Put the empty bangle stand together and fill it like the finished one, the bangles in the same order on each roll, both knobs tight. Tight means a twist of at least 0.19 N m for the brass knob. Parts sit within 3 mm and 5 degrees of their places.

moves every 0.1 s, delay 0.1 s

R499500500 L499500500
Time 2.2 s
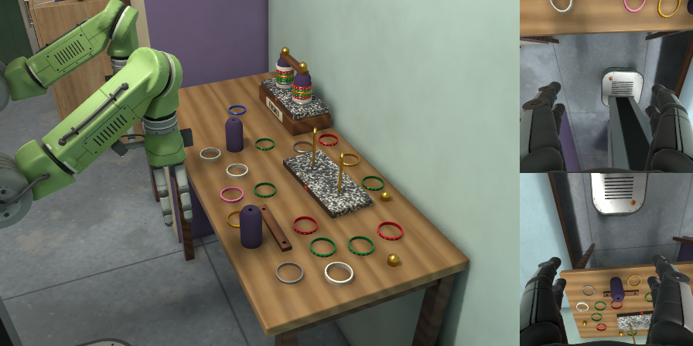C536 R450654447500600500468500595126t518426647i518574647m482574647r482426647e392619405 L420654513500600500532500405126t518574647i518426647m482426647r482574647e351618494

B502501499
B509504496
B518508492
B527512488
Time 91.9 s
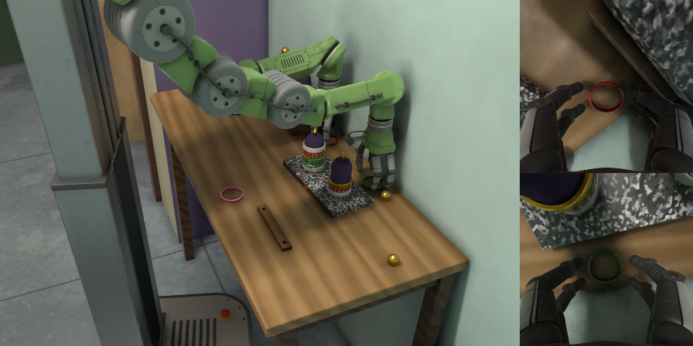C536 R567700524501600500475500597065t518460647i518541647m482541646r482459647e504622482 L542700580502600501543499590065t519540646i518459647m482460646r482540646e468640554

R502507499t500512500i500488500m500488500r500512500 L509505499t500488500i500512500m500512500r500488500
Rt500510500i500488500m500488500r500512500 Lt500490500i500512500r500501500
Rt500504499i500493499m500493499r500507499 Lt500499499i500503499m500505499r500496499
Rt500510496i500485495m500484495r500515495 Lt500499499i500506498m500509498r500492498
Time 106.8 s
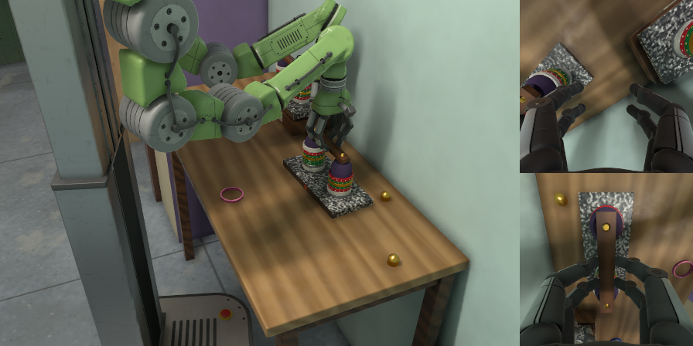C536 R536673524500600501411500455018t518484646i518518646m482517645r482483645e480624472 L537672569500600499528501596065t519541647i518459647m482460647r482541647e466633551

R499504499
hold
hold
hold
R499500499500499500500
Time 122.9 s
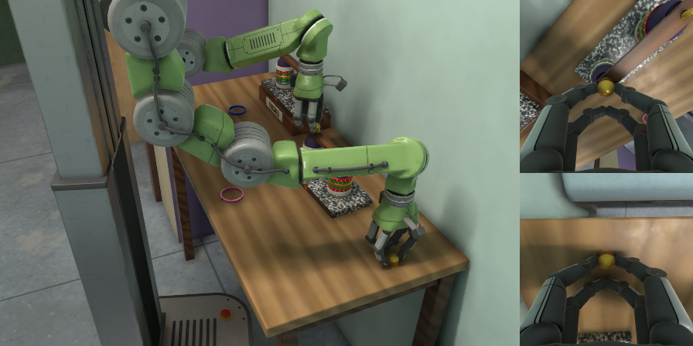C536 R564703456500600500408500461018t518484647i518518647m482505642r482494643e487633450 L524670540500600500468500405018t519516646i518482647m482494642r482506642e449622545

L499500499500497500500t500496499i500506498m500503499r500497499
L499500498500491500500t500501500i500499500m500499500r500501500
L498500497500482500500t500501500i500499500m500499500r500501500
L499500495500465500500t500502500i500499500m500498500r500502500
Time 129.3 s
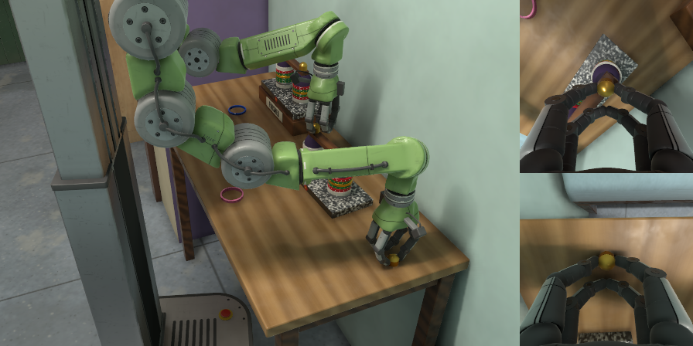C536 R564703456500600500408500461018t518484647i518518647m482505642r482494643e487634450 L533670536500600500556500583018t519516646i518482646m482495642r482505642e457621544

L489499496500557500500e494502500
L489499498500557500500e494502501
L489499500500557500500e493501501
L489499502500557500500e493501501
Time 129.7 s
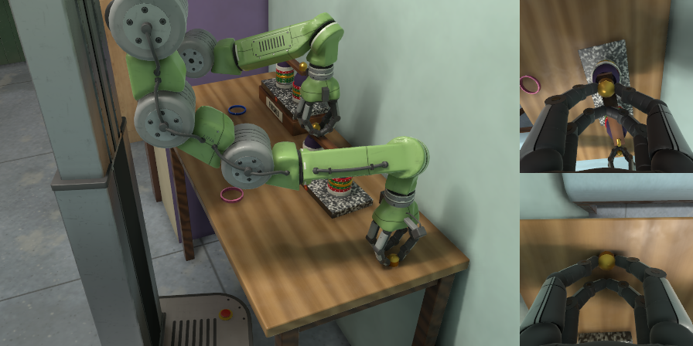C536 R564703456500600500408500461018t518484647i518518647m482505642r482494643e487634450 L530670534500600500599500511018t519516646i518482646m482495642r482505642e454622544

L489499504500557500500e493501501
L490499506500557500500e494501501
L492499508501558500500e495500501
L494499509501558500500e496500501
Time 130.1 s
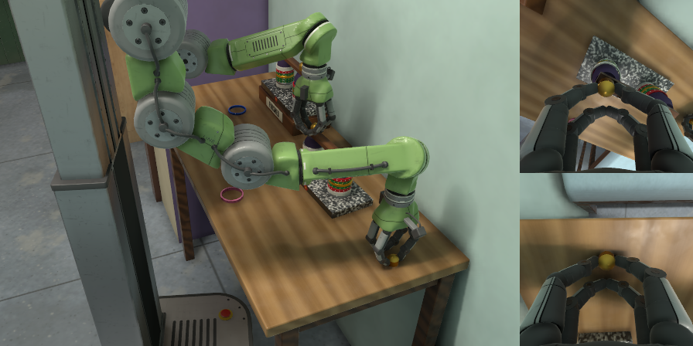C536 R564703456500600500408500461018t518484647i518518647m482505642r482494643e487634450 L526670535500600499572499431018t519516646i518482646m482495642r482505642e450622545

L496499510500557500500e498500501
L498499510500557500500e499498501
L499499510500553500500e500499500
L500499506500533500500e501501500
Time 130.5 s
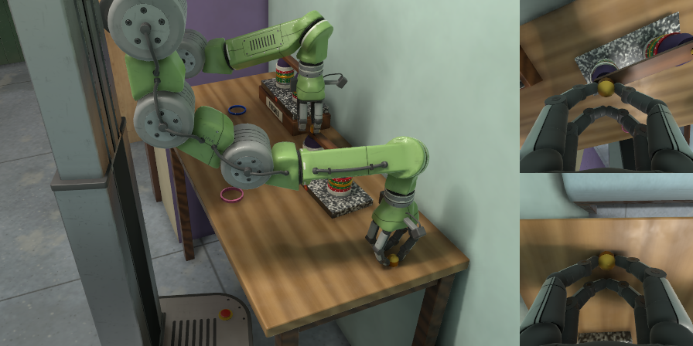C536 R564703456500600500408500461018t518484647i518518647m482505642r482494643e487634450 L524670539500600500492500400018t519516646i518482646m482495642r482505642e449622545

hold
Re501494500 Le501501500
L499499501501500499500t499479490i500530485m500518490r500482490
Lt499477489i500533482m500521488r500479488
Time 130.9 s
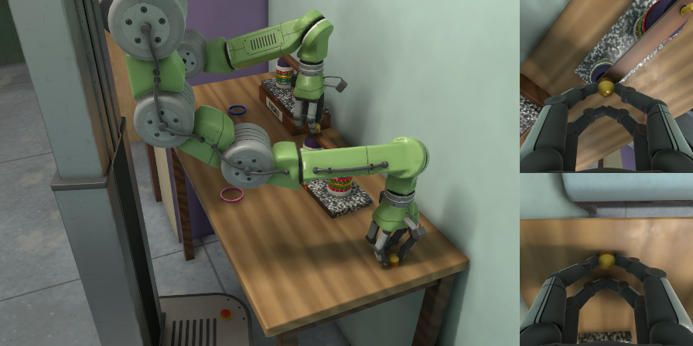C536 R564703456500600500408500461018t518484647i518518647m482505642r482494643e487633450 L524670540499600500464499407018t519516646i518482646m482495642r482505642e449622545

L499499501500500500500
Lm500521487r500479487
hold
Lt500482492i500526488m500516491r500484491
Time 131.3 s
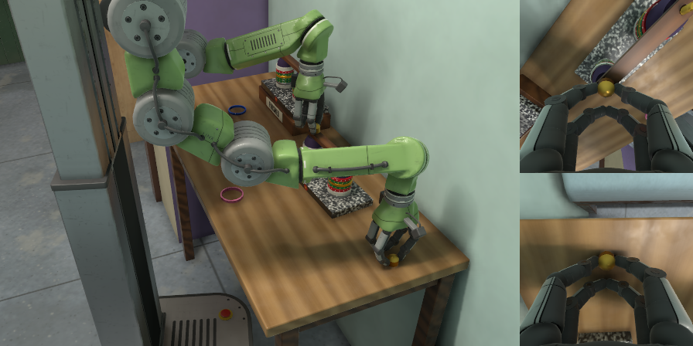C536 R564703456500600500408500461018t518484647i518518647m482505642r482494643e487633450 L525670540500600500463500407018t518516646i518482646m482495642r482505642e449622545

L499499501500499500500t500494498i500509497m500506498r500494498
L499499500500497500500t500501500i500499500m500499500r500501500
L498499499500490500500t500501500m500499500r500501500
L498499498500481499500t500501500i500498500m500499500r500501500
L498500495500465500500t500501500i500498500m500498500r500502500
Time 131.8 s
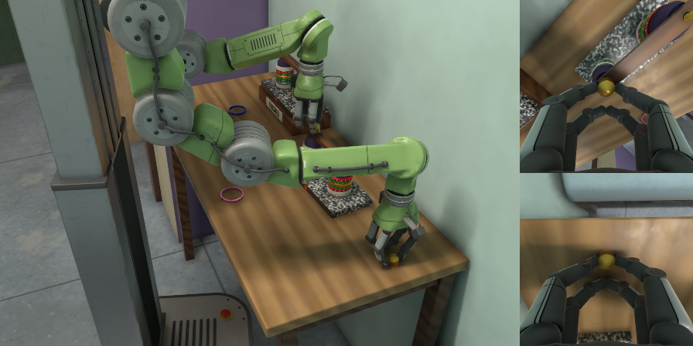C536 R564703456500600500408500461018t518484647i518518647m482505642r482494643e487633450 L524670540500600500474500404023t518519647i518480646m482493643r482507643e449622545

L499500492500450500500t500504499i500495500m500492501r500508501
L501500492500444500500t500505499i500495500m500488502r500512502
L503500492500443500500i500497500m500488503r500512503
L504499493500442500500t500501500i500500501m500491502r500509502
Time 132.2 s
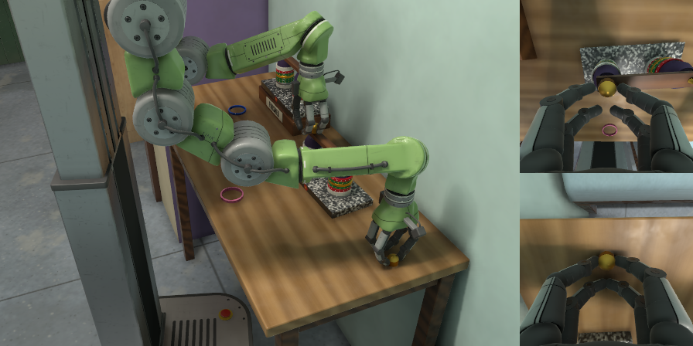C536 R564703456500600500408500461018t518484647i518518647m482505642r482494643e487633450 L525670537500600500546500411032t518524646i518476646m482484644r482516644e450627545

L505499494500442500500m500494502r500506502e511506498
L506500495500442500500t500499501i500501500e511502498
L507500497500442500500e510500498
L508499500500442500500r500501500e511500499
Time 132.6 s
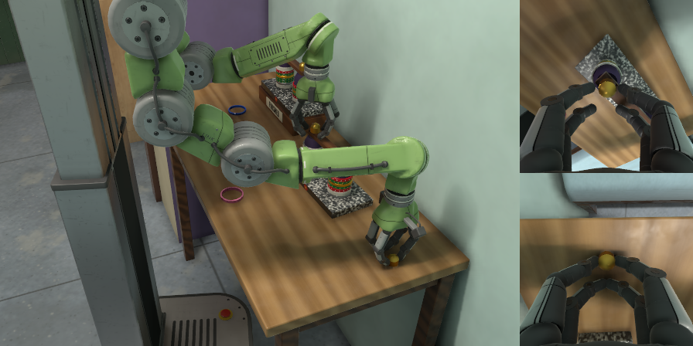C536 R564703456500600500408500461018t518484647i518518647m482505642r482494643e487633450 L528670534500600500598500479031t518524646i518476647m482477646r482523646e454629544

L508499502500442500500m500499500e509500499
L507499503500443500500e508499500
L506499505500442500500e507500500
L505499507500442500500e505501500
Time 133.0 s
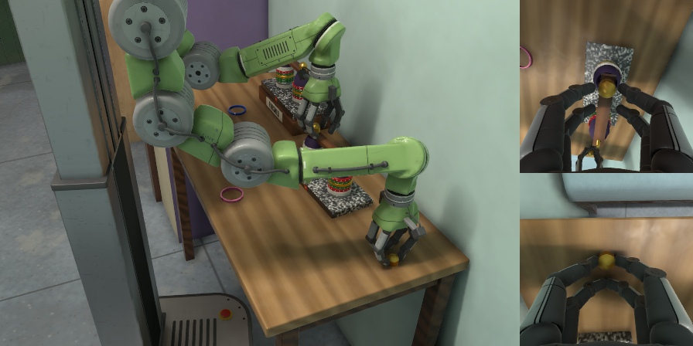C536 R564703456500600500408500461018t518484647i518518647m482505642r482494643e487633450 L532670535500600500578500562031t518524647i518477646m482476647r482524646e458629544

L503500507500442500500e504500501
Ri500474488 L502500508500442500500e503500501
Re501497500 L500499509500443500500e502502501
L498499509500443500500e500502501
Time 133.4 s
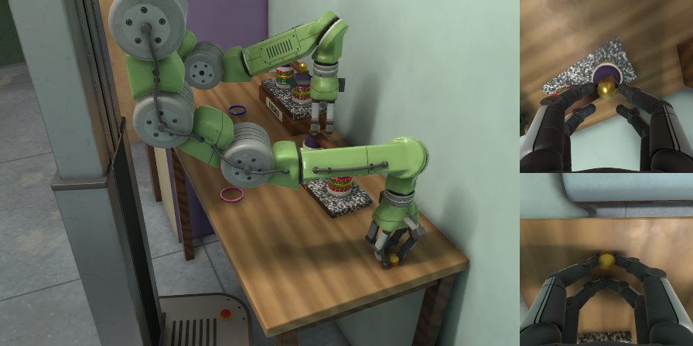C536 R564703456500600500408500461018t518484647i518518647m482505642r482494643e487634450 L533670539500600500501500600031t518524647i518477646m482476647r482524646e459629544

L496500508500442500500e498500501
L494500507500442500500e496500501
L493499506500442500500e495500501
L492499505500442500500e495500501
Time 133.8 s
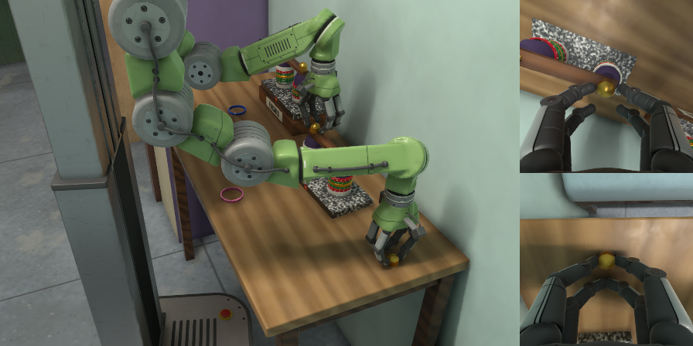C536 R564703456500600500408500461018t518484647i518518647m482505642r482494643e487633450 L532670542500600500424500565031t518524647i518477646m482476647r482524646e458630545

L491499503501442500500e494500501
L490499501500442500500e493500500
L490500499500442500500e493500500
L491500497500442500500e494503500
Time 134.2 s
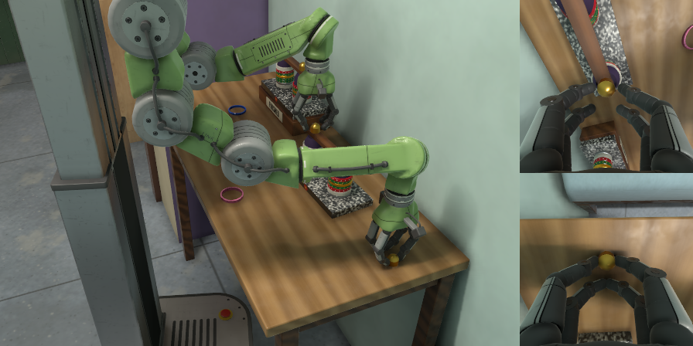C536 R564703456500600500408500461018t518484647i518518647m482505642r482494643e487632450 L528670543500600500402500482031t518524647i518476646m482476647r482524646e455630545

L492500496500446500500
L495499498500467500500
L498499499500489500500
hold
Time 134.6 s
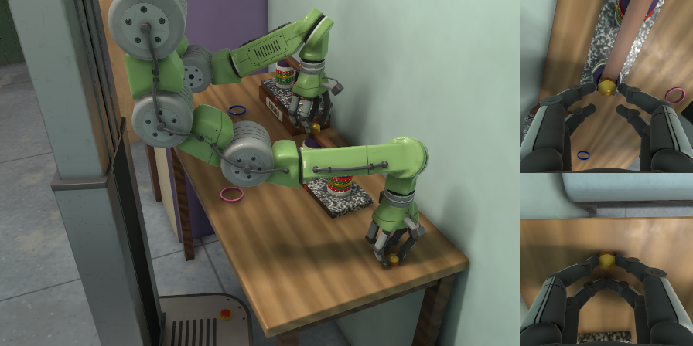C536 R564703456500600500408500461018t518484647i518518647m482505642r482494643e487633450 L526670542500600500431500428031t518524647i518477646m482476647r482524646e453632545

hold
Lt500497500i500502500m500503500r500498500
L499500500500501500500t500494500i500508500m500508500r500492500
L499500500500502500500i500510500m500510500r500490500
L499499500500502500500t500494500i500505500m500505500r500495500
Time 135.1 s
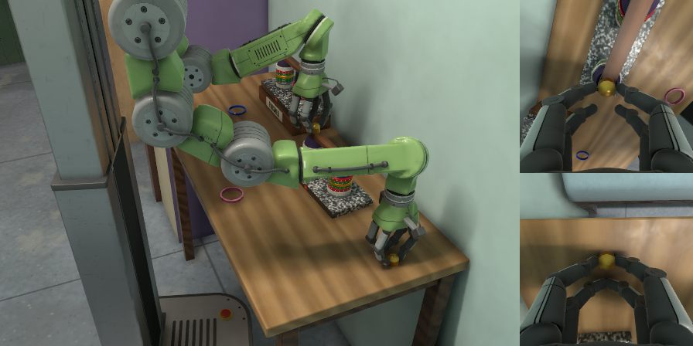C536 R564703456500600500408500461018t518484647i518518647m482505642r482494643e487633450 L526670542500600500430500428024t518520647i518480647m482480647r482520646e453632545

L499499500500503500500t500500499i500499500m500504500r500496500
L499500500500504500500t500486494i500519492m500516493r500485493
L500500501500509500500t500475488i500535482m500531483r500470483
L501499502500517500500t500470484i500543474m500535476r500465477
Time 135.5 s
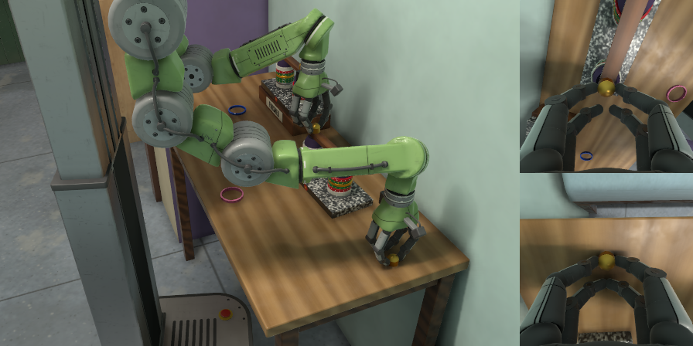C536 R564703456500600500408500461018t518484647i518518647m482505642r482494643e487633450 L526670542500600500426500433020t518518646i518481647m482493643r482508643e453632545

L504499503500533500500t500472485i500541475m500527482r500473483
L506499503500549500500i500540476m500526483r500474484
L507499501500557499500t500473486i500539477m500525485r500475485
Re501501500 L508499500500558499500t500473487i500538478m500524485r500476485e505487500
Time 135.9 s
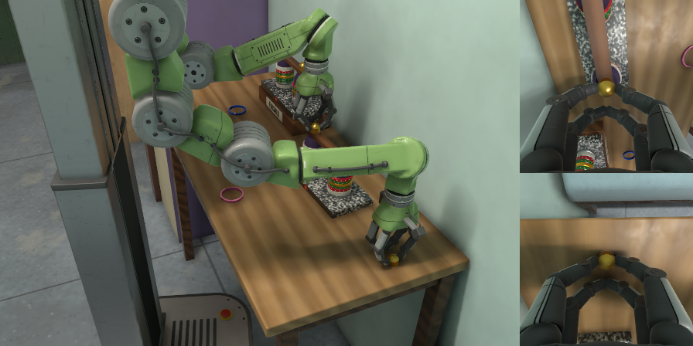C536 R564703456500600500408500461018t518484647i518518647m482505642r482494643e487633450 L528670543500600500401500484018t518517646i518483646m482495642r482505642e454630545

L508499498500558500500t500474487
L507499496500558500500i500538479m500524485r500477486
L505499494500558500500i500537479
L504499493500557500500t500475488m500523486
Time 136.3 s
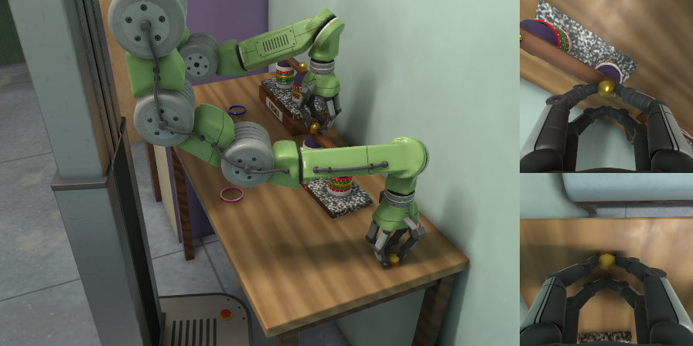C536 R564703456500600500408500461018t518484647i518518647m482505642r482494643e487633450 L532670542500600500425500566018t518517646i518483646m482495642r482505642e456625545

L502499492499558500500
L500499491499558500500
L498499491500558500500i500536480r500478487e501498499
L496499491500558499500e499500499
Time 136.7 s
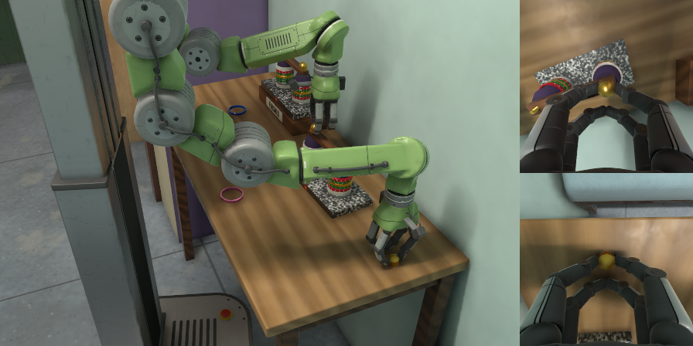C536 R564703456500600500408500461018t518484647i518518647m482505642r482494643e487633450 L533670538500600500503500600018t518517646i518483646m482495642r482505642e457621545

L494499492500557500500e498502499
Re502497500 L493499493500558500500e497502499
Re502498500 L491499494500558500500e495500500
L490499496500558500500t500475488m500522487e494501500
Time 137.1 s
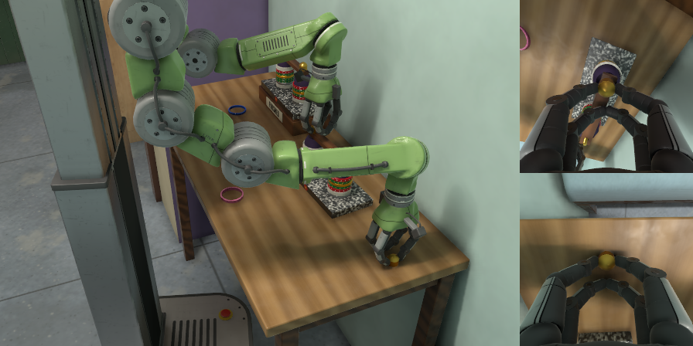C536 R564703456500600500408500461018t518484647i518518647m482505642r482494643e487633450 L532670535500600500580500560018t518517646i518483646m482495642r482505642e456621544

L490499498500557500500e494502501
L489499500500558500500e493502501
L490499502500558500500e493501501
L490499504500558500500e493500501
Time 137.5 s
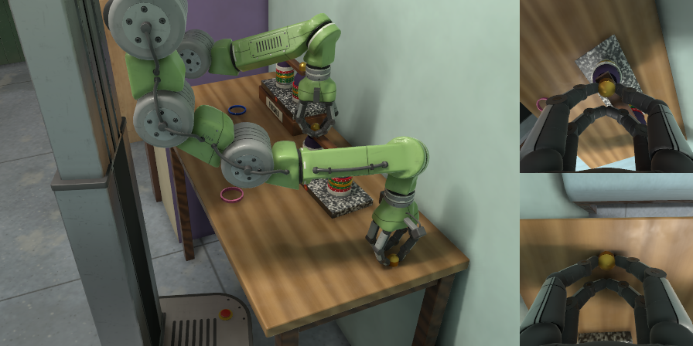C536 R564703456500600500408500461018t518484647i518518647m482505642r482494643e487634450 L528670534500600500597500477018t518517646i518483646m482495642r482505642e453622544

L491499506500558500500e494500501
L493499507500557500500e495501501
L495499508500558500500t500476489i500535481r500479488e496500501
L496499509500558500500e498500501
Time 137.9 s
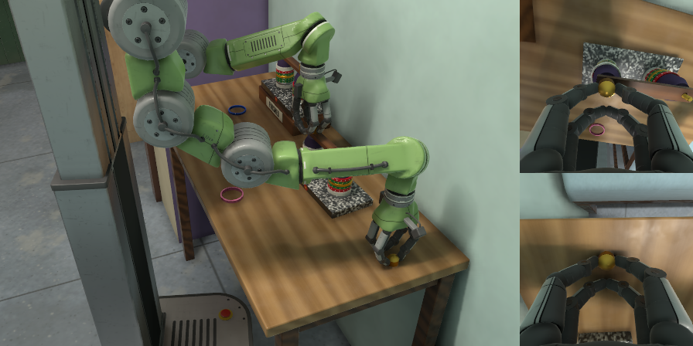C536 R564703456500600500408500461018t518484647i518518647m482505642r482494643e487634450 L525670536500600500545500410018t518517646i518483646m482495642r482505642e450622545

L498499509500558500500m500521488e499500501
L500499509500554500500e500498500
L500499505500534500500
L499499502501512499500
